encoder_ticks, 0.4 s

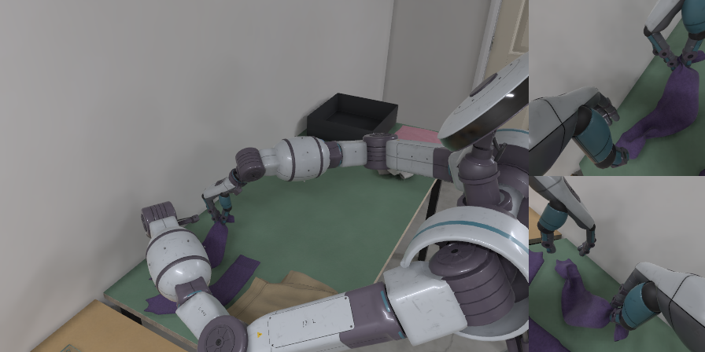R joints 87 33 -72 88 46 -66 44, 855 -80 955, 0 0 -100, 98 20 0, 0, tips 20 44 154, 31 62 155, 5 60 154. L joints 78 28 -52 72 56 -62 1, 910 128 932, 1 -1 -100, -86 52 -1, 60, tips 21 -18 153, 29 -98 155, 6 -98 155. Torso joints 502. Base. Camera 20 905 1905, 47 -71 -52, -84 -54 -2
3040,2425,1230,3046,2573,1295,2548,0,20,44,154,31,62,155,5,60,154,2934,2368,1461,2870,2688,1340,2055,60,21,-18,153,29,-98,155,6,-98,155,502,0,0,2048

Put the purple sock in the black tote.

3040,2425,1230,3046,2573,1295,2548,0,26,83,137,28,38,143,7,49,148,2925,2356,1449,2862,2645,1361,2109,60,21,-18,153,29,-98,155,6,-98,154,502,0,0,2048
